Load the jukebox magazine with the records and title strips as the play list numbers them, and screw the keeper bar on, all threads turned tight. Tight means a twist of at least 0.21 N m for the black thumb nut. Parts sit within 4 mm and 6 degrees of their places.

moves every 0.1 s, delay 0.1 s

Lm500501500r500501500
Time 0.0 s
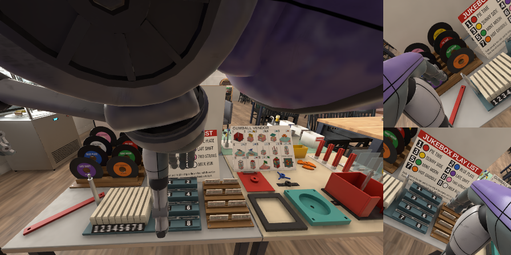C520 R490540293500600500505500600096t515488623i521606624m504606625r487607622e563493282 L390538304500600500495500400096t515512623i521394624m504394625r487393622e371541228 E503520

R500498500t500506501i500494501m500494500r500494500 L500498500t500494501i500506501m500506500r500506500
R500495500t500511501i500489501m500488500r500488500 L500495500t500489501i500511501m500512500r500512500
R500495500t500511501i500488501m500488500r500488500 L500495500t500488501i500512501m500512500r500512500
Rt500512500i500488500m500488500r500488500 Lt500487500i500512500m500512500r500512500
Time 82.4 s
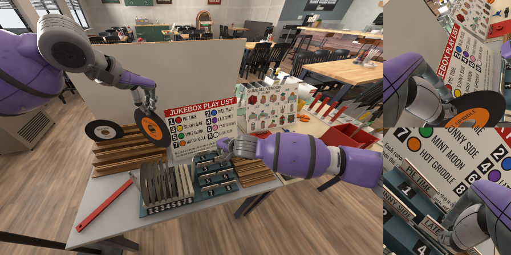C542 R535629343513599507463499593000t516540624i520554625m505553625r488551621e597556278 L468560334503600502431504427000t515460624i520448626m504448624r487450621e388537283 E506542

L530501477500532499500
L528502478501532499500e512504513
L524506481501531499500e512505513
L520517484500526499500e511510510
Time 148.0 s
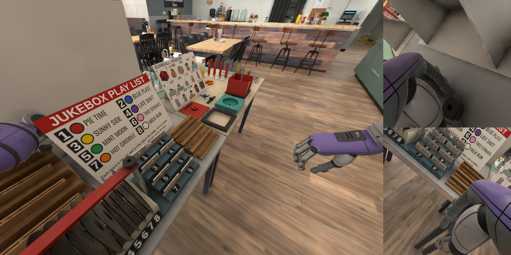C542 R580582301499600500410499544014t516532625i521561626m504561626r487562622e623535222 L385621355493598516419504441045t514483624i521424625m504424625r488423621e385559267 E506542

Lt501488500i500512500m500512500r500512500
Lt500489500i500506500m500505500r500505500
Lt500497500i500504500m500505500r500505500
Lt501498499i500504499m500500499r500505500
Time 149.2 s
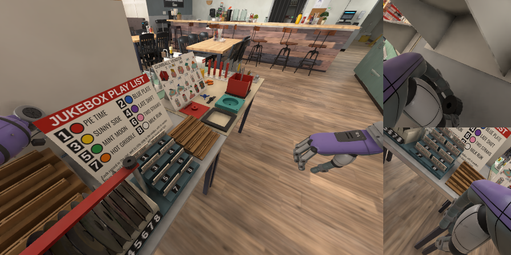C542 R580582301500600500410499544014t516532625i521561626m504561626r487562622e623535222 L385609355493598516419504441025t514474624i521433626m504436624r488439621e382553265 E506542

L500449500
L500445500
L500442501
L500440501
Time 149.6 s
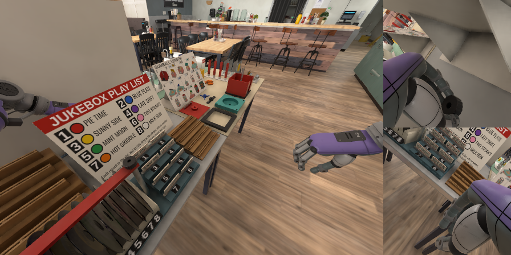C542 R580583301500600500410499544014t516532625i521561626m504561626r487562622e623535222 L385586355493598516419504441025t514474624i521433626m504436624r488439621e380546264 E506542

L500441500
L500440500
L502442500
L509442499e506481513
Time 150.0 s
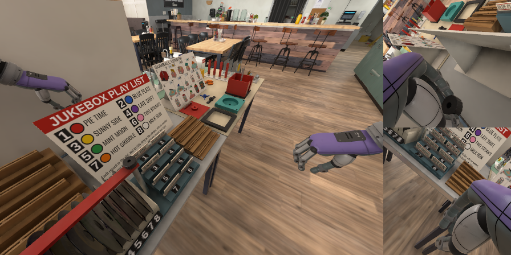C542 R580583301500600500410500544014t516532625i521561626m504561626r487562622e623535222 L385561355493598516419504441025t514474624i521433626m504436624r488439621e382539269 E506542

L518448496500499500500e503481508
L534465493499496500500
L549482490498493499500
L556495489498492498500
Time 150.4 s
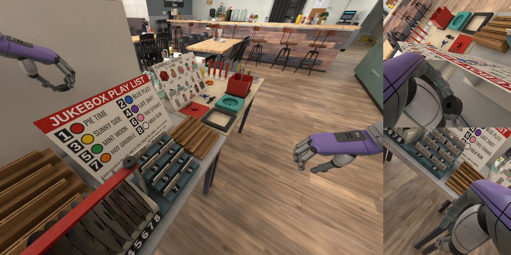C542 R580583301500600500410499544014t516532625i521561626m504561626r487562622e623535222 L396545353492599515422503438025t514474624i521433626m504436624r488439621e382534271 E506542

L557499488498492497500
L559500488498492497500
L560499489498491497500
L559497490497488497500
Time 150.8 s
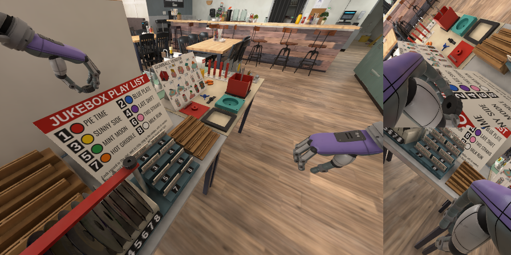C542 R580583301500600500410500544014t516532625i521561626m504561626r487562622e623535222 L423544347493599511432503427025t514474624i521433626m504436624r488439621e382537270 E506542

L558495490496484496500
L556494490496482496500e517497525
L553493491496482496500e520495527
L553494491496482495500e527493531
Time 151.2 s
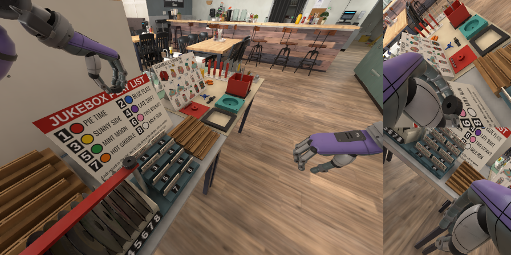C542 R580582301500600500410500544014t516532625i521561626m504561626r487562622e623535222 L448541342496600504452502412025t514474624i521433626m504436624r488439621e389535281 E506542

L549497492496483495500
L533506495498489497500
L517514497
L505512499
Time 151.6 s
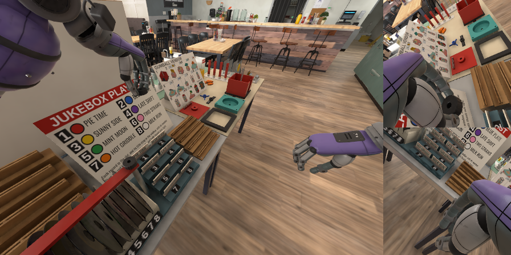C542 R580583301499600500410499544014t516532625i521561626m504561626r487562622e623536222 L462544340500600500467500405025t514474624i521433626m504436624r488439621e397536289 E506542

hold
hold
hold
R500498500 L500498500
R500493500e500497500 L500492500e504498502
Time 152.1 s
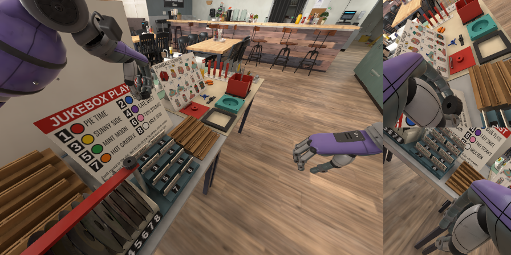C542 R580583301500600500410499544014t516532625i521561626m504561626r487562622e623535222 L463545340500600500467500406025t514474624i521433626m504436624r488439621e397537289 E506542

R500485500e500492500 L500484499e506494503
R500479500e499489500 L500478499e507489503
R500473500501500500500e499486500 L499473500e508485503
R501473500e499484500 L500472500501499500500e507481502
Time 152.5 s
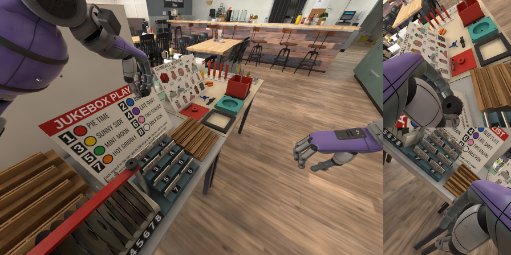C542 R580581302499600500410499544014t516532625i521561626m504561626r487562622e623537223 L463543340500600500467500406025t514474624i521433626m504436624r488439621e399538291 E506542

R501477500e499485500 L500478500e504482500
R500480501e499487501 L500480500e504484499
R500480500e498486501 L500479500e504482498
R500477500e498485500 L500477500e503479498
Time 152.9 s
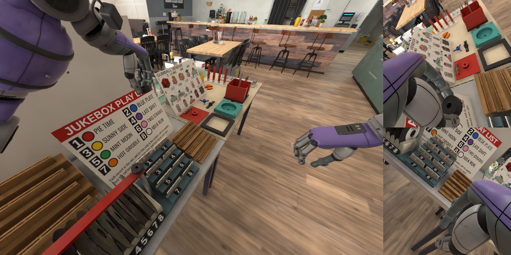C542 R581580304499600501410499544014t516532625i521561626m504561626r487562622e623539226 L463542343500600501468501405025t514474624i521433626m504436624r488439621e402539293 E506542

R500479500e498487500 L500479499e503481498
R500480500e498488500 L500481499e503483497
R500480500e497488500 L500480500e504482496
R500479500e496488501 L500479501e504480496
